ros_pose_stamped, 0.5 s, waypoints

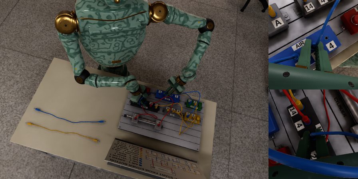R 418 133 885, 38 43 -82, 74 -67 -2, 10. L 385 289 884, 21 -56 -80, -94 -34 -1, 10. Base. Camera 830 -143 2083, -39 17 -90, 23 97 9
right_pose: {position: {x: 0.4185, y: 0.1332, z: 0.8846}, orientation: {x: -0.873, y: -0.383, z: -0.273, w: 0.129}}
right_gripper: {position: 0.0104}
left_pose: {position: {x: 0.3851, y: 0.2891, z: 0.8836}, orientation: {x: 0.774, y: -0.548, z: 0.262, w: 0.179}}
left_gripper: {position: 0.0104}
base: {forward: 0.0000, left: 0.0000, turn_left: 0.000}

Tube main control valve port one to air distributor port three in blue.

right_pose: {position: {x: 0.4196, y: 0.1339, z: 0.8827}, orientation: {x: -0.873, y: -0.383, z: -0.273, w: 0.129}}
right_gripper: {position: 0.0000}
left_pose: {position: {x: 0.3863, y: 0.2897, z: 0.8787}, orientation: {x: 0.774, y: -0.548, z: 0.263, w: 0.177}}
left_gripper: {position: 0.0009}
base: {forward: -0.0002, left: -0.0001, turn_left: 0.000}
